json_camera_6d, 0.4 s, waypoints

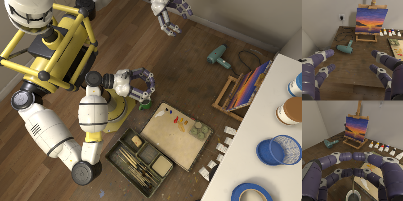R 14 -87 1080, 94 7 34, 7 93 -36, 0, tips 29 -12 210, 29 11 210, -29 11 210, -29 -11 210. L 197 -499 1189, 75 55 36, -48 84 -26, 130, tips 29 78 235, 29 -78 235, -29 -78 235, -29 77 234. Camera 2075, -11 -35 -93
{"right": {"position": [0.014, -0.087, 1.080], "rotation": [0.340, -0.362, -0.868, 0.066, 0.930, -0.361], "gripper": 0.000, "thumb": [0.029, -0.012, 0.210], "index": [0.029, 0.011, 0.210], "middle": [-0.029, 0.011, 0.210], "ring": [-0.029, -0.011, 0.210]}, "left": {"position": [0.197, -0.499, 1.189], "rotation": [0.445, -0.022, -0.895, -0.482, 0.837, -0.260], "gripper": 0.130, "thumb": [0.029, 0.078, 0.235], "index": [0.029, -0.078, 0.235], "middle": [-0.029, -0.078, 0.235], "ring": [-0.029, 0.077, 0.234]}}

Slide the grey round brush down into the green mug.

{"right": {"position": [0.015, -0.083, 1.089], "rotation": [0.352, -0.361, -0.864, 0.068, 0.930, -0.361], "gripper": 0.000, "thumb": [0.029, -0.012, 0.209], "index": [0.029, 0.009, 0.209], "middle": [-0.029, 0.011, 0.209], "ring": [-0.029, -0.010, 0.209]}, "left": {"position": [0.197, -0.499, 1.189], "rotation": [0.445, -0.022, -0.895, -0.482, 0.837, -0.260], "gripper": 0.130, "thumb": [0.029, 0.078, 0.235], "index": [0.029, -0.077, 0.235], "middle": [-0.029, -0.078, 0.235], "ring": [-0.029, 0.078, 0.234]}}
